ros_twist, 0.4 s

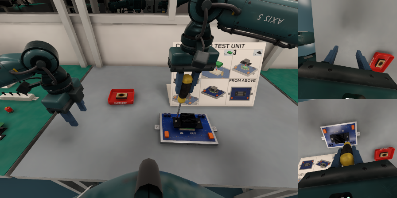R 407 -109 1018, 0 0 -100, -6 100 0, 29. L 381 245 921, 0 0 -100, 100 -4 0, 56. Base. Head 0 43. Camera 112 0 1249, 73 0 -68, 0 -100 0

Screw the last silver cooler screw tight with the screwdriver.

right_twist: {linear: {x: -0.001, y: 0.001, z: -0.018}, angular: {x: 0.00, y: 0.00, z: -0.67}}
right_gripper: {position: 0.000}
left_twist: {linear: {x: 0.000, y: 0.000, z: 0.000}, angular: {x: 0.00, y: 0.00, z: 0.00}}
left_gripper: {position: 0.056}
cmd_vel: {linear: {x: 0.000, y: 0.000}, angular: {z: 0.000}}
head: {pan: 0.00, tilt: 0.00}
